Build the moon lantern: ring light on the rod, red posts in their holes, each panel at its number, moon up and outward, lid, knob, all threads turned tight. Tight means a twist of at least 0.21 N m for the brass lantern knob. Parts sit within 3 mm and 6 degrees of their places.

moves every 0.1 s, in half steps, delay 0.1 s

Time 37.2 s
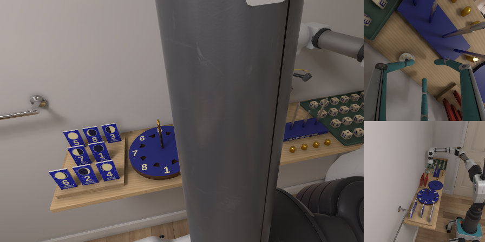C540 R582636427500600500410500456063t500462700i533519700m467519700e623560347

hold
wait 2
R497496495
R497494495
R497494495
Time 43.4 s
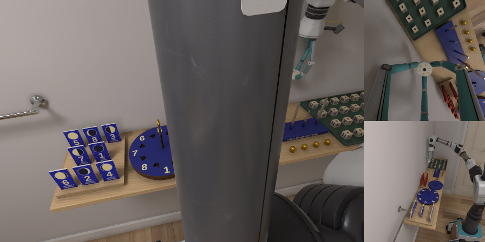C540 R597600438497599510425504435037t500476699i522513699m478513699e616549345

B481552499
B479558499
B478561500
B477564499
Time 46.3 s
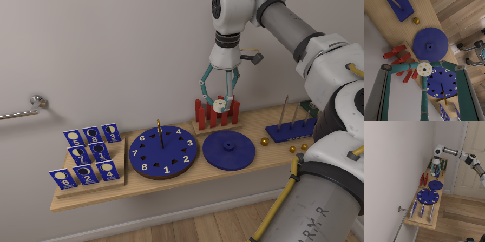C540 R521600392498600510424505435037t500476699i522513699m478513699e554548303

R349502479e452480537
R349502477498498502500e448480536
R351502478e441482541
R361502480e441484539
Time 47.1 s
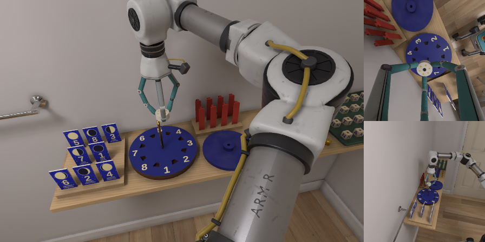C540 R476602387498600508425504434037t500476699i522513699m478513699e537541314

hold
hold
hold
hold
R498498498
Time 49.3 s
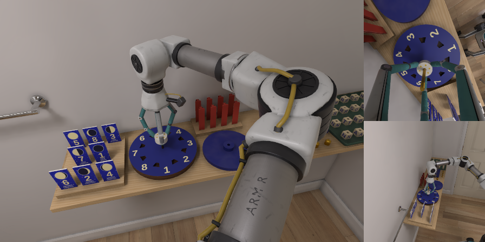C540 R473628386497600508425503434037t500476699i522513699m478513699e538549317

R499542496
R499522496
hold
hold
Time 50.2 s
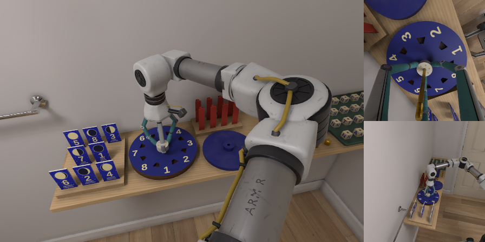C540 R473636386497600508425503434037t500476699i522513699m478513699e539553318

R498500498t500499500m499501500
Rt500498500i501501500m499501500
Rt500498500i501501500m499501500
Rt500497500i502501500m498501500
R498494498t500494500i506503500m495503500
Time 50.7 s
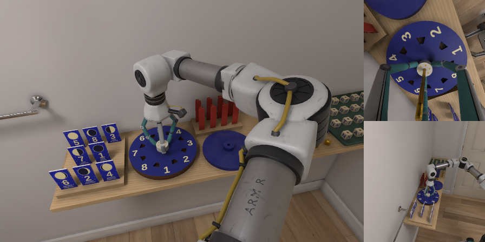C540 R473636386497600508425503434042t500473699i524514699m476515699e539553318

R498486498t500494500m495502500
R498474498
R498458498
R498434498t500499501
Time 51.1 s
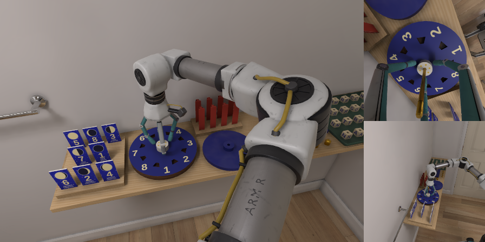C540 R473635387497600508425503434055t500467699i530517700m471517699e539553318

R498404498
R498380498e492458490
R499370496e486450491
R499382496e483456494
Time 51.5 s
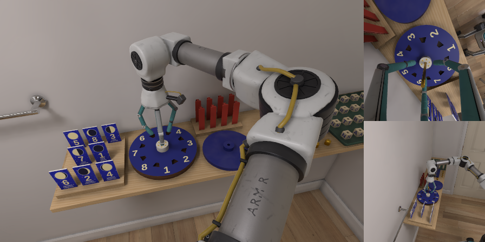C540 R473621387497600508425503434056t500466700i530517700m471517699e538548317

R497406495
R498440498
R498466498
hold
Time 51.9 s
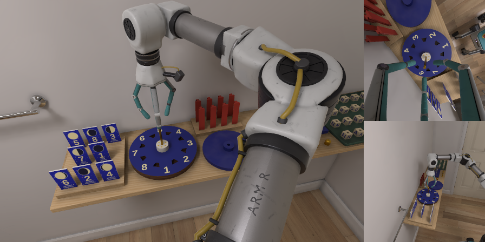C540 R473605386497600508425503434056t500466700i530517700m471517699e536542316

R498494498
hold
hold
hold
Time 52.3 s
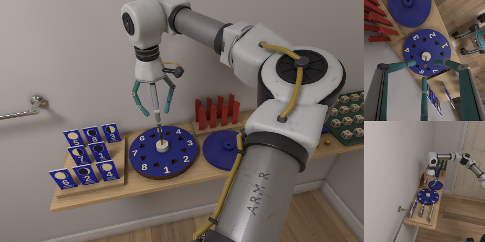C540 R473603386497600508425503434056t500466700i530517700m471517699e536541316

hold
R511500506t500506500i495497500m504498500
R525502515498500500500i491494500
R550504533496500499500t500506500i496497500m504498500
R570506547495500497500t500506500i496497500m504497500
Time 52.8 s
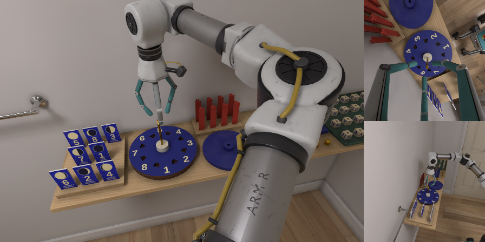C540 R476604388497600507425503434044t500471700i523513700m474515699e536542316

R591508564495500497500i498499500m504497500
R604510572495500497500t500502500i499499500m501499500
R613512578495500497500i499500500m502499500
R613514578495500497500i499500500
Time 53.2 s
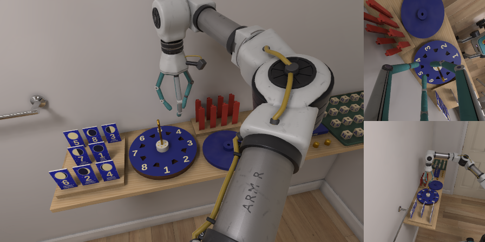C540 R491606399498600503425501434037t500476700i522512699m477513699e535544317

R600518569
R584524556496500497500
R556530536
R529532518
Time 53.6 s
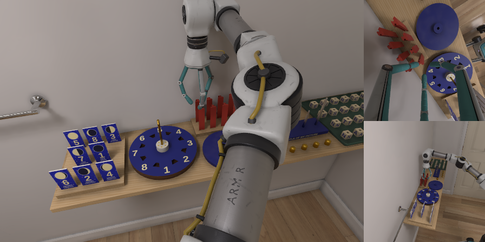C540 R508609410499600500425499434035t500476700i521512699m479512699e529549322

R509522504
R502510498
hold
hold
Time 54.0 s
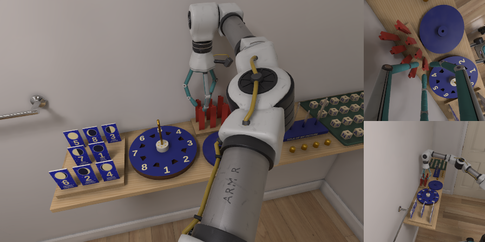C540 R511613412500600500425500434035t500476700i521512699m479512699e528551324

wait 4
R497496495
hold
hold
hold
R493500493
R491504492
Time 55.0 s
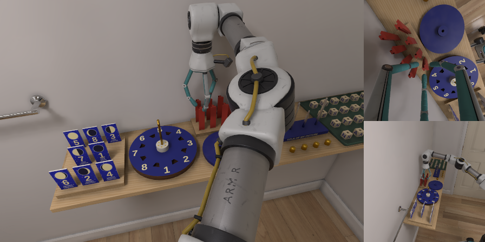C540 R510613412500600500425500434035t500476700i521512699m479512699e528551324

R491504492
hold
hold
hold
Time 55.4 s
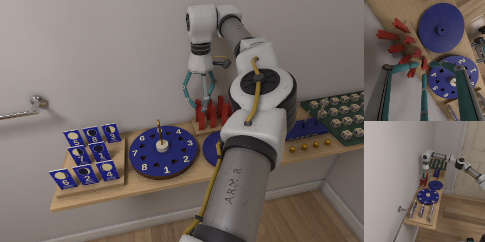C540 R509614412500600500425500434035t500476700i521512699m479512699e528552324

R499504496t500504500i498499500m502499500
R499512496t500506500i496498500m504498500
R499520496t500506500i496498500m504498500
R499520496t500506500i496497500m504498500
Rt500506500i496497500m504498500
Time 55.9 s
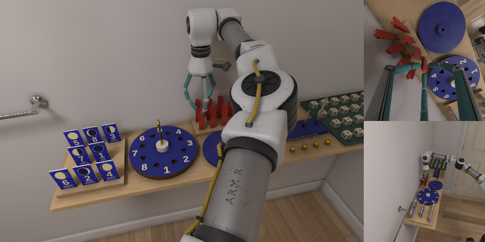C540 R509617412500600500425500434025t500482700i517510699m483510699e529552324

R497504495t500506500i496498500m504498500
Rt500506500i496498500m504498500
Rt500506499i496498500m504498500
Rt500501499i496498500m500499500
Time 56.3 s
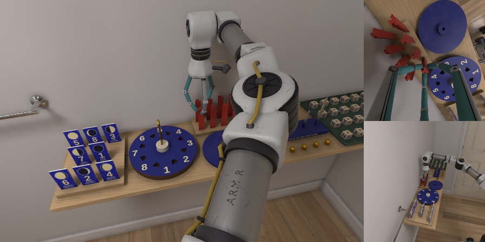C540 R509618411500600500425500434014t500490700i512507699m487508700e529553323

Ri496497500
R499488496t500509497i492495497m510493496
R499478496t500517494i484491493m521489492
R498464498t500517494i484491492
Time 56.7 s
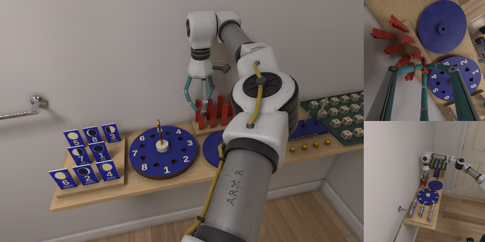C540 R509618411500600500425500434011t500491699i509506700m487508700e529553323

R498458498i484490492m519488491
R499458496m518486492
R499464496
R499474496
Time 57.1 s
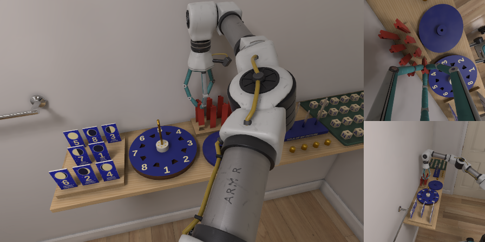C540 R509612412500600500425500434009t500492699i509506699m488509699e528551324

hold
hold
Rt500516494i484489492m519485491
Ri483489492
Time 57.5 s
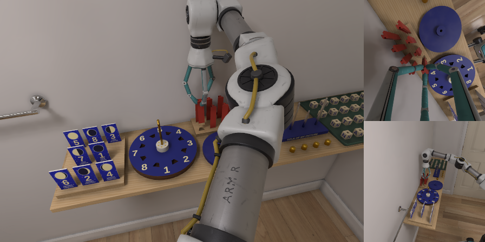C540 R509610412500600500425500434009t500492699i509506699m488508699e527550324

Ri483488492
R496496491500490500500t500517493i482488491m521484490
R489496483500474500500e505498495
R481494472500448500500i481487491e516490493
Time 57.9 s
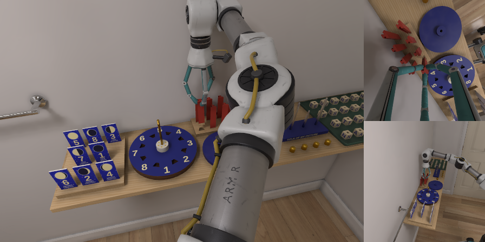C540 R509610411500600500426500432009t500492699i508506699m488508699e527550324

R471492461500422500500t500518493m522483489e523490486
R462490457500402500500i480487490
R455490458500392500500
R455490462500388500500t500519493i480486490m523482489
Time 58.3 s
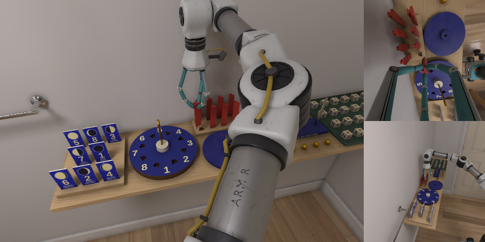C540 R505609406500600500463500407009t500492699i508505699m488508699e531547321

R452492466500386500500i479486489m524482488
R451490472500386500500t500520492i478485489m524481488
R448490475500386500500
R447490479500386500500
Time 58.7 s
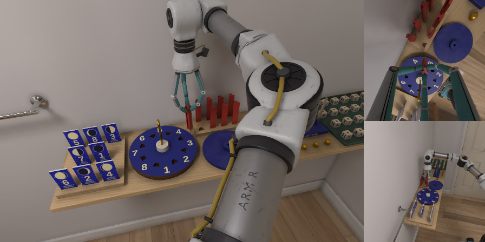C540 R497608401500600500527500404009t500492699i508505699m488508699e533547319

R445490481500386500500
R446490483500386500500e484498507
R446490483502386500500
R444490483502386498500
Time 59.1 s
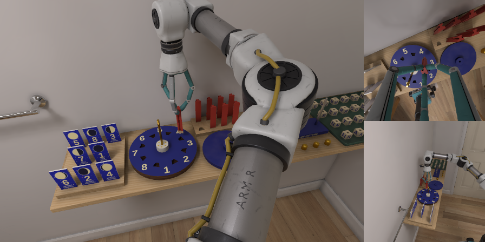C540 R488607398500600501581500441009t500492699i508505699m488507699e532547320

R444490483500386498500
R446490483500386498500
R446490485500386498500
R446492483500386498500t499520492i480485489e480500510
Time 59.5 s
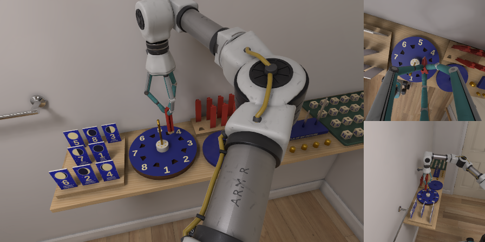C540 R479605396501600501600499503009t500492699i508505699m488507699e529546322

R444492483500386498500e478498510
R444490483500386498500
R446490483500386498500
R446490485498386498500
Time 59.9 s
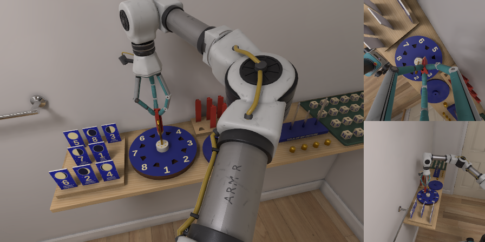C540 R470604394501600502577498564009t500492699i508505698m488507699e526546323

R446490483498386498500
R446490483498386498500
R444492483500386498500e473502511
R448506483500392498500e475504511
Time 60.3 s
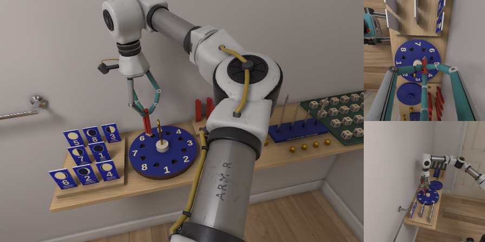C540 R461603392501600502521498598009t500492699i508505698m488507699e521546325

R452528484500402498500
R464548488500424498500
R479554494500452498500
R491544494
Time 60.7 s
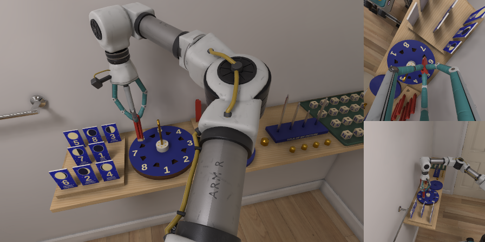C540 R454608390501600503468498595009t500492699i508505698m488507699e518547327

hold
R499508496t499520492i481484489m524480487
hold
hold
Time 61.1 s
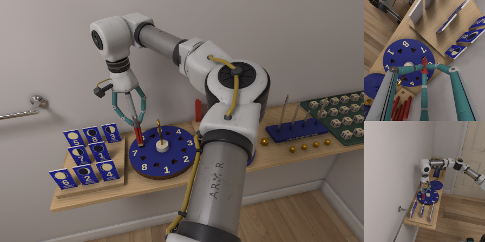C540 R453613390501600503463498593009t500491699i508505698m488507699e518550327

hold
R497498495497494495500
R497498495495490493500
R497498495495490493500
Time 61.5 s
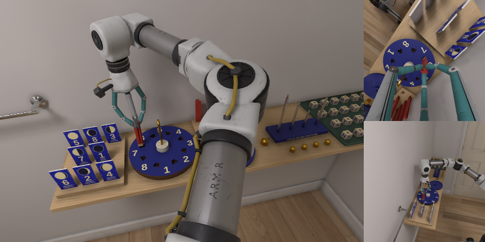C540 R453613389502600502462499592009t500491699i508505698m488507699e518550328

R496498497499494496500
R499496496
Rt499521492i482485490m525482487
Rt499521492
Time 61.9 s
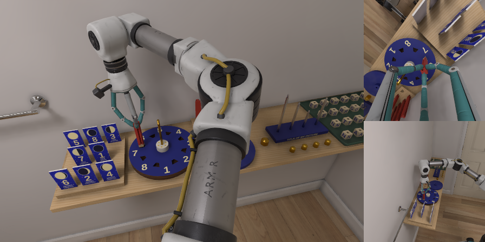C540 R453613389504600501458501591009t500491699i508505698m488507699e516550328

Rt499521492
R498498498t499521492
R498500498t499521492i482485491
R500502498t499521492
R500504498t499521492
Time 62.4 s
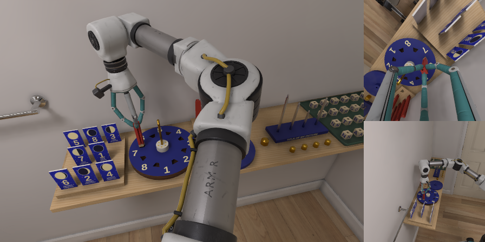C540 R453613389504600501458501591009t500491699i508504698m488507699e516550328

R500506498t499521492
R498510498t499521492
R498512498t499521492m524481488
R498512498t499521492
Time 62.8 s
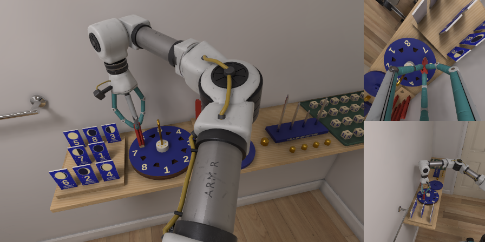C540 R453615389505600501458501591009t500491699i508504698m488507699e516550328

R498508498t499521492
Rt499521492
Rt499521492i483485491
Rt499521492
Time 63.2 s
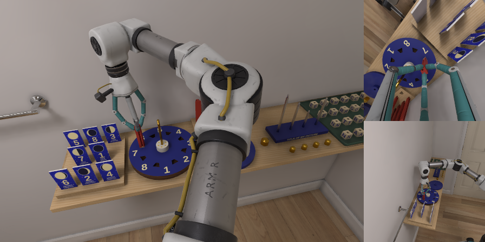C540 R453617389504600501458501591009t500491699i508504698m488507699e516551328

Rt499521492
Rt499521492
Rt499516494i487489494m518485491
R499498496t500505498i495496498m506495497
R499500496t500499500i501500500m499500500
Rt500499500i501501500m499501500
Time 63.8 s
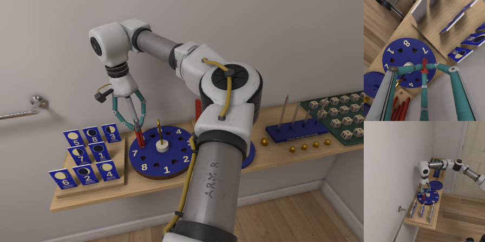C540 R453617389504600501458501591010t500490699i509505699m487507699e516551328

R498500498t500499500i502501500m499501500
Rt500498500i502501500m499501500
R498498498t500493500i505503500m496502500
R498490498t500488500i509505500m491505500
